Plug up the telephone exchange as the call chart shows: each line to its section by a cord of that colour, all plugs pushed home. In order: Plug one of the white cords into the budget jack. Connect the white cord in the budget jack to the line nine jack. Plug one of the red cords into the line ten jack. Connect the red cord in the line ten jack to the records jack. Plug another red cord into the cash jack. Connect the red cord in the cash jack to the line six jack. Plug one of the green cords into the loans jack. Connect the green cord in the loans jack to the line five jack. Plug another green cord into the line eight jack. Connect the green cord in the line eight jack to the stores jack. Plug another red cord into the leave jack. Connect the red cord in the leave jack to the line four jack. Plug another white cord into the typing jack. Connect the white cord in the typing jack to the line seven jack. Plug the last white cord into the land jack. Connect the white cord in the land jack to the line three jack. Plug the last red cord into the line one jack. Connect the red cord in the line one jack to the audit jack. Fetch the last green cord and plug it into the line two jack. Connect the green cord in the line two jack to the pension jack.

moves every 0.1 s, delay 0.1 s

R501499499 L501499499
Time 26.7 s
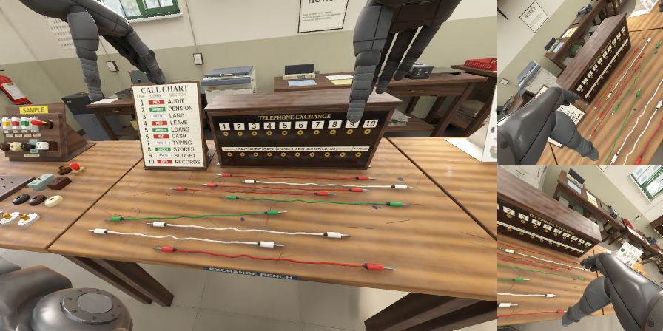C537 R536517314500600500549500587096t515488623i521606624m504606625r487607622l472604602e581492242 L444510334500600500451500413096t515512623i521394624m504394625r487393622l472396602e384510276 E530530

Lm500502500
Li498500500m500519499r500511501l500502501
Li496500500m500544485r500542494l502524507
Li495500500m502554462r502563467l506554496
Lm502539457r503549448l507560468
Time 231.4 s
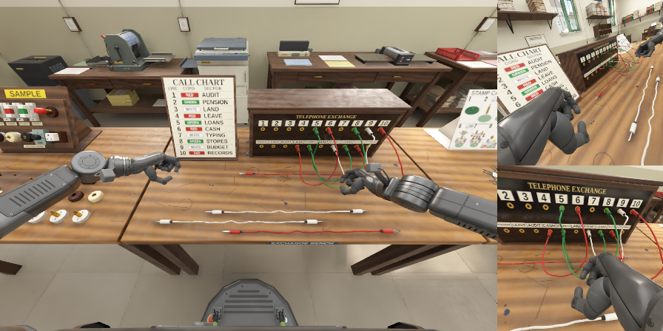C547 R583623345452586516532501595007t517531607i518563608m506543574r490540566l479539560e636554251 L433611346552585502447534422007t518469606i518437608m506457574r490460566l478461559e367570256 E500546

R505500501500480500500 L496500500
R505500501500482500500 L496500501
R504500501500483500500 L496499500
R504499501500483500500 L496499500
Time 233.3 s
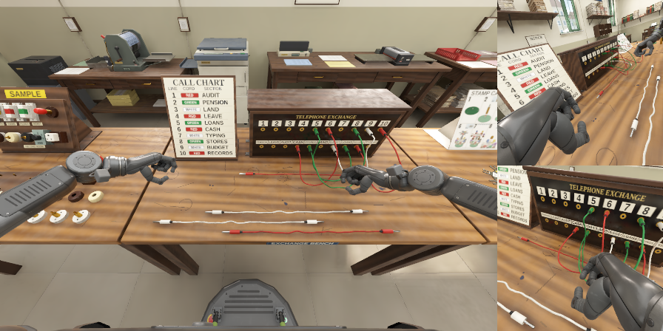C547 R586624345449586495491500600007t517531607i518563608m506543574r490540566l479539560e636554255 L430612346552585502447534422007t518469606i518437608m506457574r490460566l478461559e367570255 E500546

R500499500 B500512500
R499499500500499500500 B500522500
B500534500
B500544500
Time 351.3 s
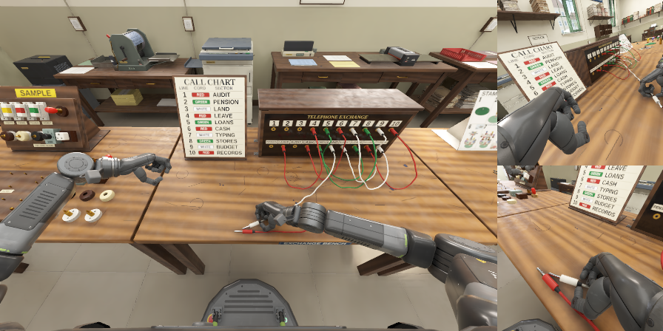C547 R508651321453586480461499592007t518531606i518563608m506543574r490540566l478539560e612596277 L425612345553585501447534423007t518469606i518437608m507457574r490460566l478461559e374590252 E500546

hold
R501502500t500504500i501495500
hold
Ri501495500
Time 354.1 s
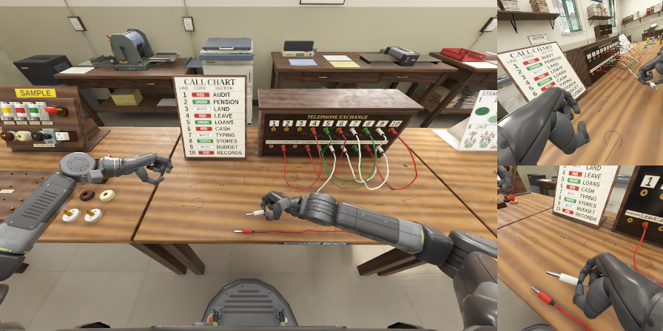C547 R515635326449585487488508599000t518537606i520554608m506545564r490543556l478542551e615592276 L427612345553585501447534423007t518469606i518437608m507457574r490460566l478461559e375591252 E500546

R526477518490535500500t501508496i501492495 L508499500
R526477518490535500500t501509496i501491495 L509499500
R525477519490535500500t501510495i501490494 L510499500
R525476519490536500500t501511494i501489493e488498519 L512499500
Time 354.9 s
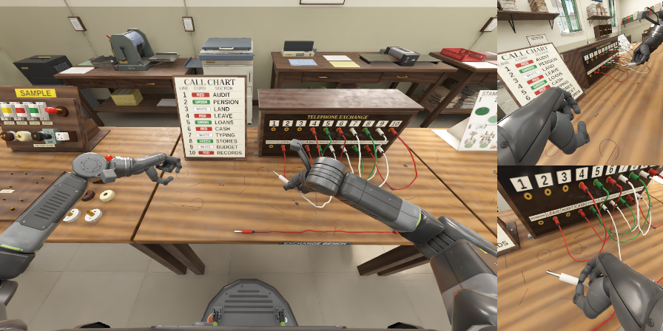C547 R535616343450585517575533557000t518537606i519553607m506545563r490543556l478542551e607592287 L436612346553585501447534423007t518469606i518437608m507457574r490460566l478461559e376592254 E500546

R524476520489536499500e488474532 L513499500
R524477523490535499500e491465531 L512499500
R524478527490533500500e493459528 L511498500
R521484533492527500500e493457525 L509499500
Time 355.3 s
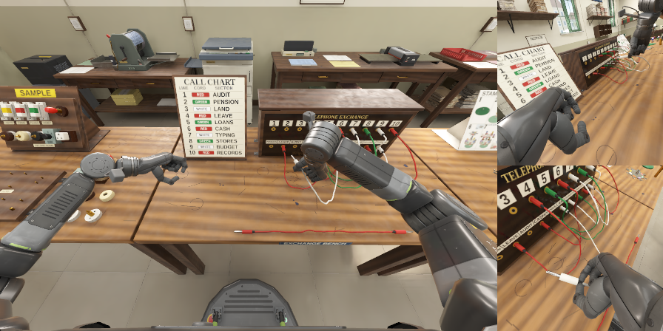C547 R546607353462589526592537509000t518538606i519553607m506545563r490543556l478542551e603579299 L441612346553585501447534423007t518469606i518437608m507457574r490460566l478461559e377593256 E500546

R518489538494520500500t501511494i502489493e492459522 L509499499
R513496542497512500500t502513493i503488492e488470518 L508499499
R509501543e484483515 L507498499
R507504543 L506498499
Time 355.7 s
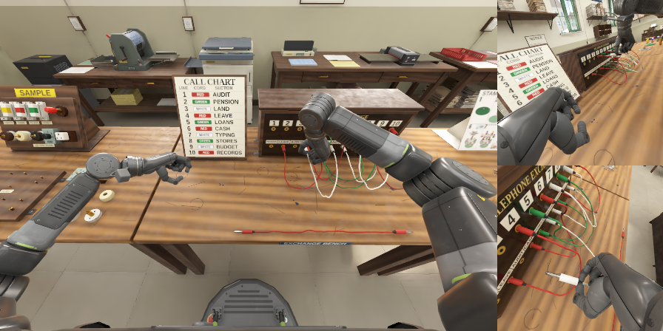C547 R551605371467590528592537488000t518538606i519553607m506545563r490543556l478542551e598567306 L444611346553585501447534423007t518469606i518437608m507457574r490460566l478461559e378594256 E500546

R506506541 L505499499
R504504533 L504499499
R503503523 L503499499
R502501511
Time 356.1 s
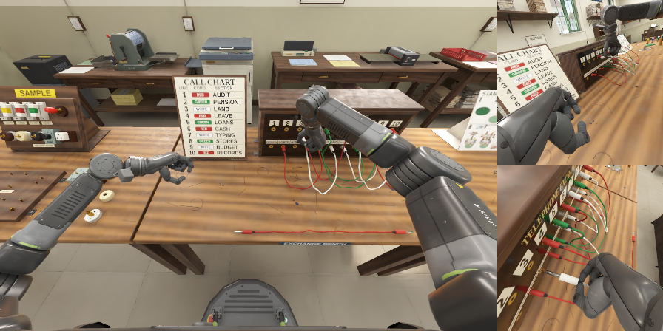C547 R553607385467590528592537488000t518538606i519553607m506545563r490543556l478542551e590565311 L445612346553585501447534423007t518469606i518437608m507457574r490460566l478461559e378594257 E500546

R501500503t501511495i502489494l500500499
Rt501507497i502493496m500500499r500501499 L501498499500500501500
Rt501505498i501494497
hold
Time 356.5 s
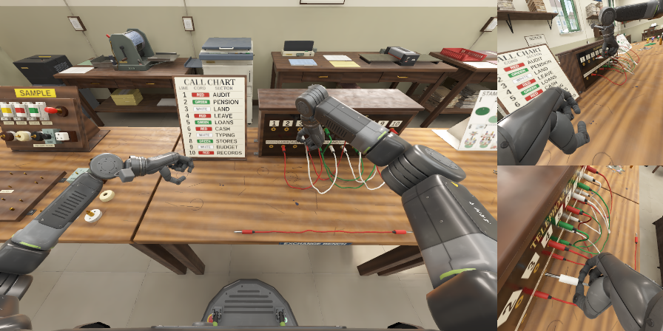C547 R553608386467590528592537488000t517537606i520554608m506545562r490543555l478542550e589565311 L445611346552585501447534422007t518469606i518437608m507457574r490460566l478461559e378594257 E500546

Rt501506497
hold
R500499498 L500498498
hold
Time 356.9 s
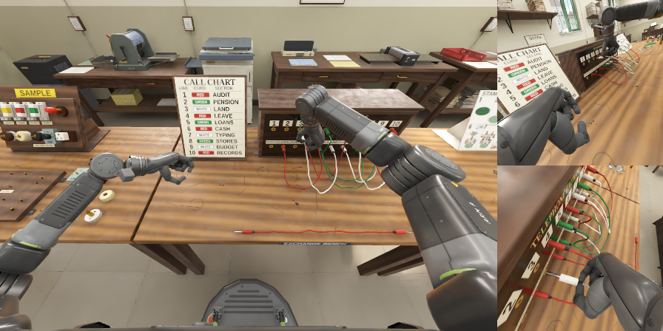C547 R553608386467590528592537488000t517537606i519554608m506545562r490543555l478542550e589565311 L445611346552585501447534422007t518469606i518437608m507457574r490460566l478461559e378594257 E500546

hold
hold
R502499505499502500500
R502499510498503500500
R501498508
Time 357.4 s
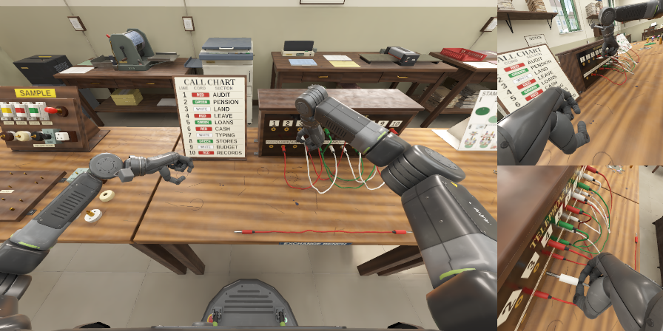C547 R553608387468590528592537486000t517537606i519554608m506545562r490543555l478542550e586565313 L445611346552585501447534422007t518469606i518437608m507457574r490460566l478461559e378594257 E500546

hold
R501499499500500500500
hold
hold
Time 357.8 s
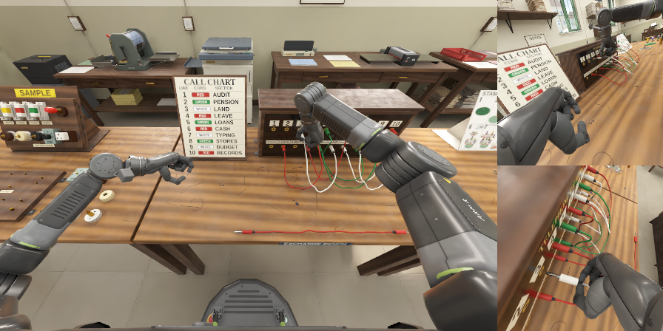C547 R553608389468591527592537485000t517537606i519554608m506545562r490543555l478542550e586564313 L445611346552585501447534422007t518469606i518437608m507457574r490460566l478461559e378594257 E500546

hold
hold
R501499503
R501499506500499501500
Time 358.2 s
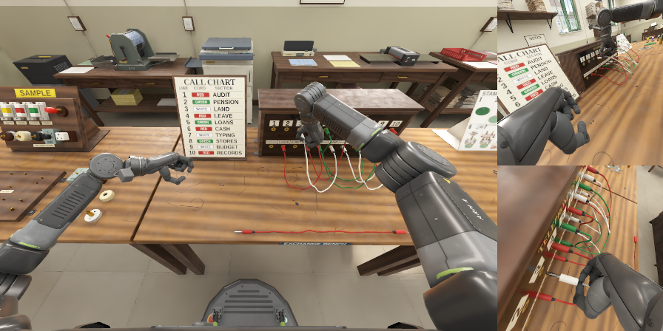C547 R553608389468591527592537485000t517537606i519554608m506545562r490543555l478542550e585564313 L445611346552585501447534422007t518469606i518437608m507457574r490460566l478461559e378594257 E500546

R501499508
R501499508500500500500
R501498505
Rt503507497i502492496
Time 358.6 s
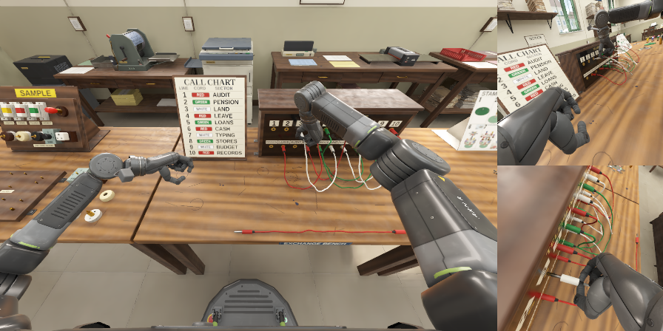C547 R553608392468591526592537486000t515537605i519554608m506545562r490543555l478542550e582563315 L445611346552585501447534423007t518469606i518437608m507457574r490460566l478461559e378594258 E500546

Rt503508496i502491494
Rt503510496i502489494
Rt503511495i501488493
Rt504513494i503487492
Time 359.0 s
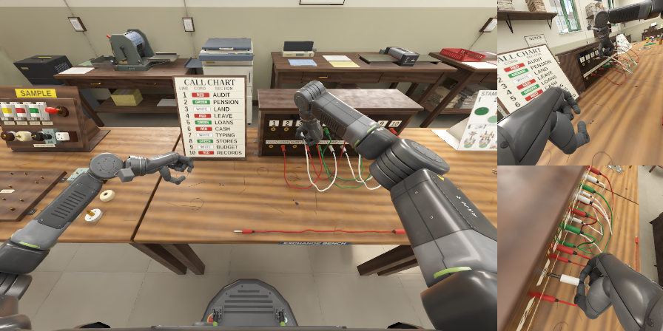C547 R553608392468591527592537485000t515538605i519554608m506545562r490543555l478542550e582563315 L445611346552585501447534423007t518469606i518437608m507457574r490460566l478461559e378594258 E500546

R501499498
R501500493
R501500490
R501499489t503508496i502490494
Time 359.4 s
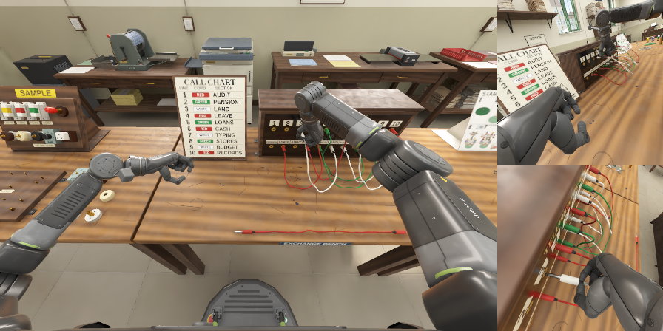C547 R553608390468591527592537486000t516539605i519554608m506545562r490543555l478542550e585564313 L445611346552585501447534422007t518469606i518437608m507457574r490460566l478461559e378594257 E500546

R501498491t502504498i501494497
hold
Rt502505498
hold
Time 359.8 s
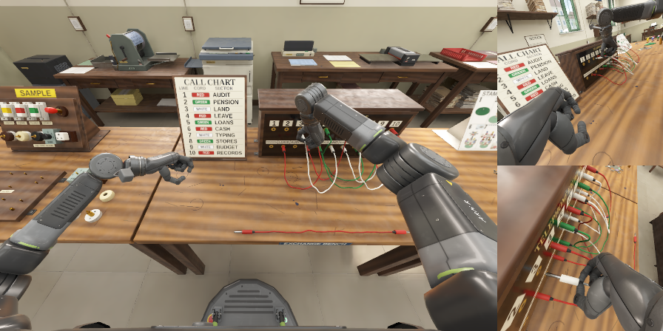C547 R553608388468591527592537486000t516537605i519554608m506545562r490543555l478542550e587565312 L445611346552585501447534422007t518469606i518437608m507457574r490460566l478461559e378594257 E500546

hold
hold
hold
R501499502497502501500
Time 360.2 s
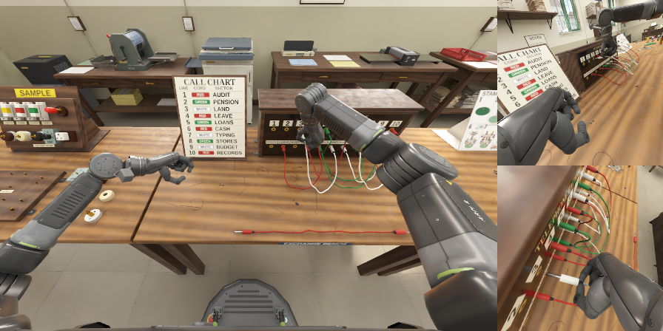C547 R553608388468591527592537486000t516537605i519554608m506545562r490543555l478542550e586565312 L445611346552585501447534422007t518469606i518437608m507457574r490460566l478461559e378594257 E500546

R500499505494503501500
R499498504495502501500
R500499501498501500500
hold
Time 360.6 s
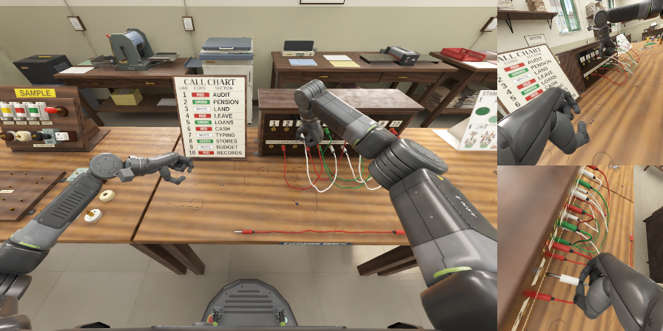C547 R553608389467592522591537481000t516537605i519554608m506545562r490543555l478542550e582563314 L445611346552585501447534422007t518469606i518437608m507457574r490460566l478461559e378594257 E500546

hold
hold
hold
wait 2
R500498502502500500500
